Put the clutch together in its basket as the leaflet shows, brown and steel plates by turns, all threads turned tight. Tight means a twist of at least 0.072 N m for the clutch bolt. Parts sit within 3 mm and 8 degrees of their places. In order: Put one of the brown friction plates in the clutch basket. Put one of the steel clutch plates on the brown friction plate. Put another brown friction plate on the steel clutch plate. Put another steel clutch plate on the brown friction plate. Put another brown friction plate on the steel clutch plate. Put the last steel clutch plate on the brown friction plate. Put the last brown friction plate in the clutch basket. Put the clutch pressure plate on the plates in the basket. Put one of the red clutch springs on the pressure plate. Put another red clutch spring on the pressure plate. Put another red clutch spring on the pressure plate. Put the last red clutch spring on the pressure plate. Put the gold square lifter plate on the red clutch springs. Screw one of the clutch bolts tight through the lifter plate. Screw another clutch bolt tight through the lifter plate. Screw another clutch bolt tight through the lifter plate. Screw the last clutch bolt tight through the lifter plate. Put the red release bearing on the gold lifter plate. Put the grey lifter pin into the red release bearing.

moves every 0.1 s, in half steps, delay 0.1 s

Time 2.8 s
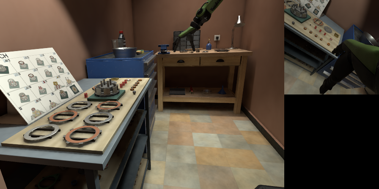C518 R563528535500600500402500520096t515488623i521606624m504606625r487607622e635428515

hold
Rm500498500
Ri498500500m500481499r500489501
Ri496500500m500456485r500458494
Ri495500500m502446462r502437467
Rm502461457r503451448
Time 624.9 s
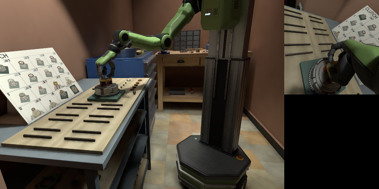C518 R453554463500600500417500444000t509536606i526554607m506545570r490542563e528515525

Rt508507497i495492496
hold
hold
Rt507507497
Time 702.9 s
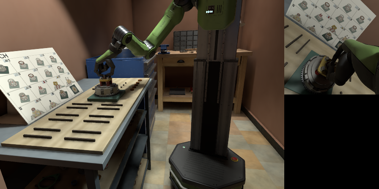C518 R451552468500600500402500519005t517532606i518560608m507545563r490543556e505526528

Rt500495501i500504499
Rt500496500i499505500m500499505r500499504
Rt500499499m500500506r500499505
Rm500500506r500499505
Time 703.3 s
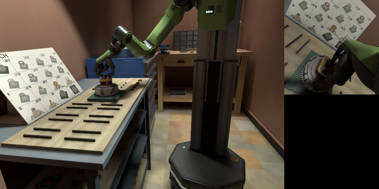C518 R451552468500600500402500519013t517527607i518565608m507544564r490542557e505526528

Rm500500506r500499506
R500496500m500499505
R500482500500504500500
R500468500500506500500r500500501
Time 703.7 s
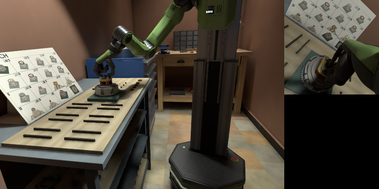C518 R451552468500600500402500519013t517527606i517567608m507544573r490540565e505526528

R502464499500506500500r500500501
R502470499500506500500
R500482500
hold
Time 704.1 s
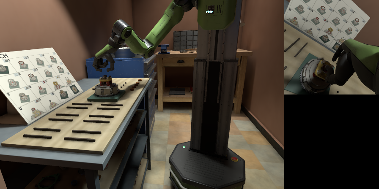C518 R451545468500600500403500524013t517527606i517567608m507543574r490540566e503524526

hold
hold
R500484500501494504500t499491501i499508499
R503468500502486509500t498489501i499511500
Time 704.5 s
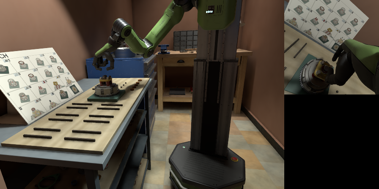C518 R450544468500600500403500523013t517527606i517567608m507543574r490540566e503524526

R512456505503482513500i499509500
R520452512501478517500
R534456518501476520500
R546462524501476520500
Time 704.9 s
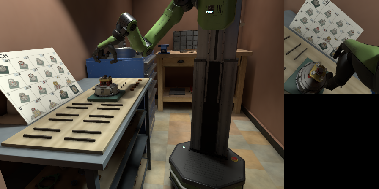C518 R453535470488599501401488509029t515516607i516578608m507543574r490540566e501522531

R555468527500478518500
R557472530500478518500
R557476530500476518500
R552478527499478517500
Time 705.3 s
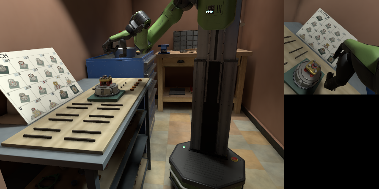C518 R464528476474596498404474491029t515516607i516578608m507543574r490540566e501519545

R541484520499482511500
R527490511498488507500
R514496504500494503500
hold
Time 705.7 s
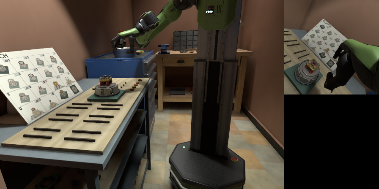C518 R472524480466594493408466480029t515516607i516578608m507543574r490540566e499511559

hold
hold
hold
hold
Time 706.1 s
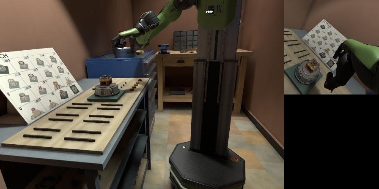C518 R472524480467594493408466480029t515516607i516578608m507543574r490540566e499511558

hold
hold
hold
hold
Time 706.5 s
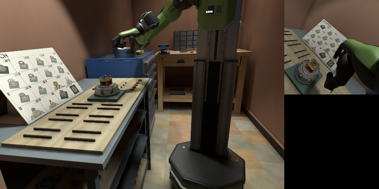C518 R472524480467594493408466480029t515516607i516578608m507543574r490540566e499511558

hold
hold
hold
hold
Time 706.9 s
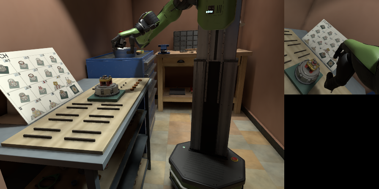C518 R472524480467594493408466480029t515516607i516578608m507543574r490540566e499511558

done
